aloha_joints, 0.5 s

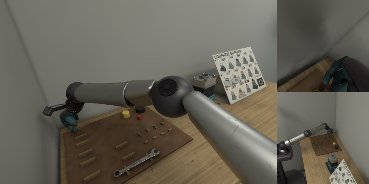R joints -4 72 53 36 -53 48 10, 781 285 34, -2 4 -100, 90 43 0, 8, tips 17 30 106, 18 64 108, 6 44 74, -10 40 66, -22 39 59. Torso joints 595. Base. Camera 178 225 417, 82 -41 -40, -48 -87 -9
[-0.076, 1.265, 0.928, 0.632, -0.931, 0.829, 0.169, 0.09, 0.017, 0.030, 0.106, 0.018, 0.064, 0.108, 0.006, 0.044, 0.074, -0.010, 0.040, 0.066, -0.022, 0.039, 0.059, 0.595, 0.000, 0.000, 0.000]

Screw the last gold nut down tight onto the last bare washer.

[-0.076, 1.291, 0.889, 0.661, -0.945, 0.772, 0.217, 0.09, 0.017, 0.030, 0.107, 0.018, 0.064, 0.108, 0.006, 0.044, 0.074, -0.010, 0.040, 0.065, -0.021, 0.039, 0.059, 0.595, 0.000, 0.000, 0.000]
